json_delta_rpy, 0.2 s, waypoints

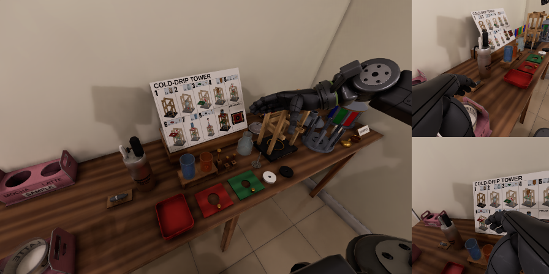R 386 -269 373, -19 79 -58, 98 18 -8, 81, tips 13 -23 96, 18 101 97, 3 102 98, -11 102 95, -24 98 78. L 255 382 233, -22 -53 -82, -92 39 0, 81, tips 13 22 96, 18 -101 97, 4 -101 98, -10 -102 95, -23 -98 78. Base. Head -18 42. Camera 131 -23 602, 71 -23 -67, -31 -95 0

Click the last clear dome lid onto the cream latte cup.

{"right": {"position": {"x": -0.5, "y": -1.0, "z": 0.0}, "rotation": {"roll": 0.1, "pitch": 0.0, "yaw": 0.0}, "thumb": {"thumb_x": -0.7, "thumb_y": -0.6, "thumb_z": -0.2}, "index": {"index_x": 0.0, "index_y": 0.7, "index_z": -0.5}, "middle": {"middle_x": 0.0, "middle_y": -0.7, "middle_z": 0.4}, "ring": {"ring_x": 0.0, "ring_y": 0.1, "ring_z": -0.1}, "little": {"little_x": 0.3, "little_y": 0.3, "little_z": 0.0}}, "left": {"position": {"x": -0.4, "y": -0.8, "z": 0.5}, "rotation": {"roll": 0.1, "pitch": 0.0, "yaw": 0.0}, "thumb": {"thumb_x": -0.1, "thumb_y": 0.2, "thumb_z": -0.1}, "index": {"index_x": 0.0, "index_y": -0.3, "index_z": -0.2}, "middle": {"middle_x": 0.0, "middle_y": -0.2, "middle_z": -0.5}, "ring": {"ring_x": 0.1, "ring_y": -0.8, "ring_z": -0.6}, "little": {"little_x": -0.2, "little_y": -1.3, "little_z": -1.8}}, "base": {"forward": -3.6, "left": -43.5, "turn_left": 2.6}}
